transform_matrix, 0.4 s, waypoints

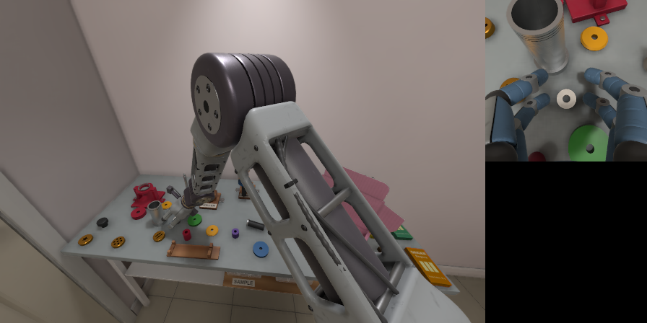R 752 523 814, 17 62 -76, 96 -28 -1, 45, tips 19 -30 146, 18 31 146, -18 31 146, -18 -31 146. Base. Camera 317 198 1360, 85 8 -52, 9 -100 0
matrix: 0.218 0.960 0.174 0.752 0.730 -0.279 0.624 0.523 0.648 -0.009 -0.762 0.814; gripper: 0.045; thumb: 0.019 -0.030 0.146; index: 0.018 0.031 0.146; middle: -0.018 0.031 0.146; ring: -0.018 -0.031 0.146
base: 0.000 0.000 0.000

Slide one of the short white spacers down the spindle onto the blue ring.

matrix: 0.218 0.960 0.175 0.752 0.730 -0.279 0.624 0.523 0.648 -0.008 -0.761 0.808; gripper: 0.026; thumb: 0.019 -0.020 0.146; index: 0.018 0.021 0.146; middle: -0.018 0.021 0.146; ring: -0.018 -0.021 0.146
